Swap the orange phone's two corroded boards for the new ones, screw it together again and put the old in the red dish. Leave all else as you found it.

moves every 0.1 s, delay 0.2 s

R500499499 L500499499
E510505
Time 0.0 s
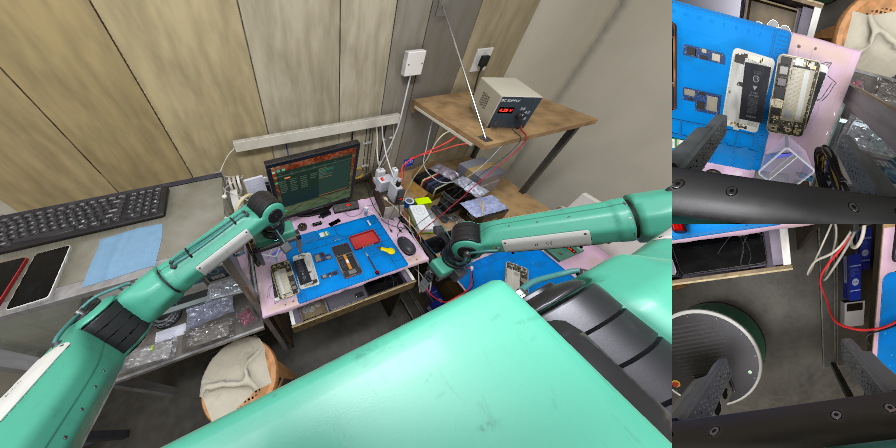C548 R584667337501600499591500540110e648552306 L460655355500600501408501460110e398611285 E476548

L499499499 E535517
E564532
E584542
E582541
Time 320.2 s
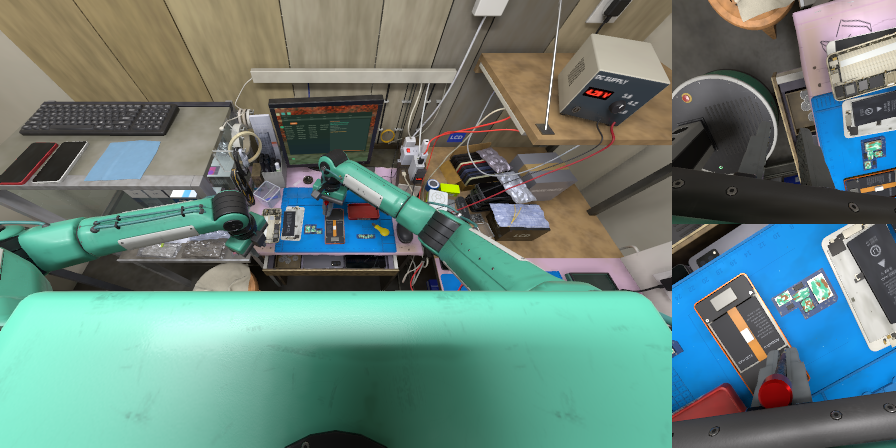C560 R495681366483597480416497554006e572627311 L445663322500600500542500591027e360593287 E500560

R502505498498548501500
R502505498498534500500
R502505498499519500500
hold
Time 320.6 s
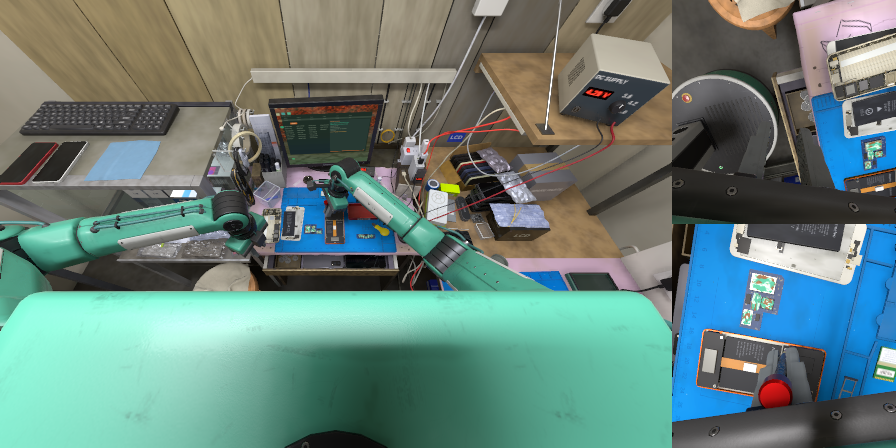C560 R495682366471596496475496597006e575636300 L445663322500600500542500591027e360593288 E500560

hold
hold
R501502499
R501499499499499499500
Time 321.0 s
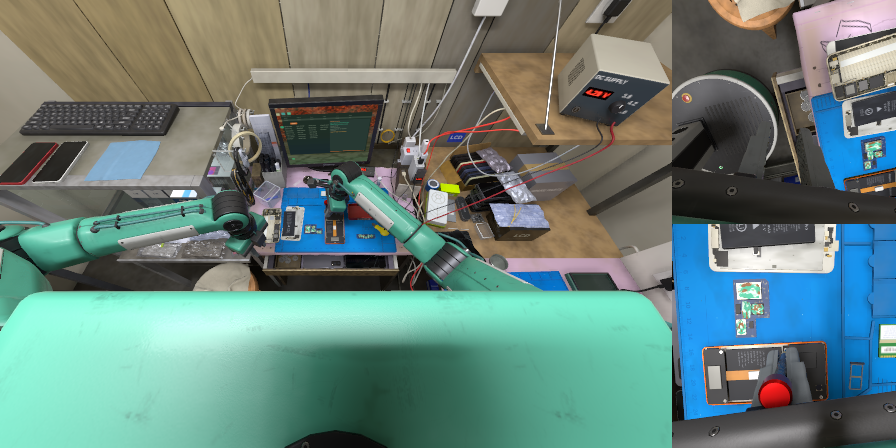C560 R495682366471596499485496599006e575637299 L445663322500600500542500591027e360593288 E500560

R500498499500489499500
R500498499500477499500
R501498499501461498500
R501498499501449499500
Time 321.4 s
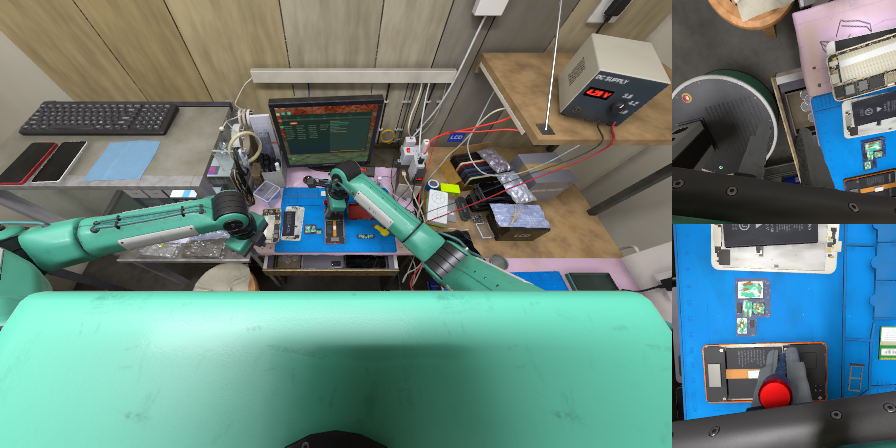C560 R495681366472596496474497597006e574634302 L445663322500600500542500591027e360593287 E500560

R501498499501445499500
R501498499501444499500e482476525
R501498499502443499500
R501499499502443499500
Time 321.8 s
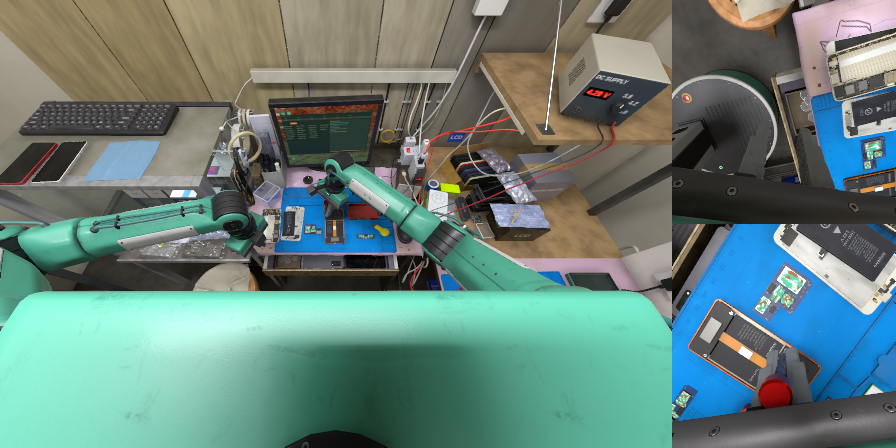C560 R495681366484597479416498554006e570624313 L445663322500600500542500591027e360592287 E500560

R501499499502443499500
R501499499501443499500
R501498499501444499500
R501498500502443499500e490488509
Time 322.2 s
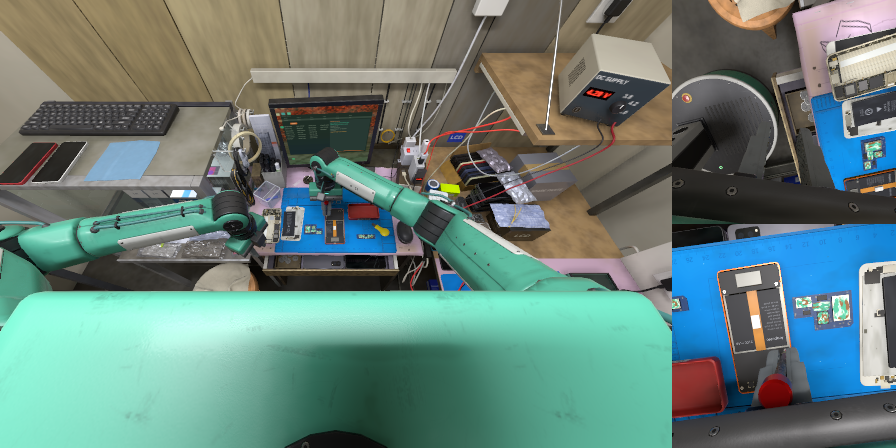C560 R495681366505597476404499474006e564615321 L445663322500600500542500591027e360593287 E500560

R501499500502443499500
R501499499501444499500
R501498499501443499500
R501499499501443499500
